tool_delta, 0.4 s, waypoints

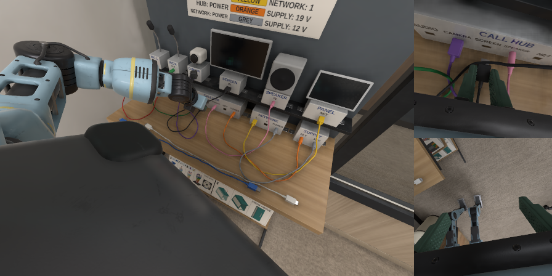R 416 205 -46, 0 100 0, 71 0 -70, 110. L -25 470 571, 30 79 53, 86 1 -51, 21. Base. Head 44 50. Camera 511, 0 77 64, 100 0 0

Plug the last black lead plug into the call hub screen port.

R500500500 L502498505500500500479 B500500500 E499500
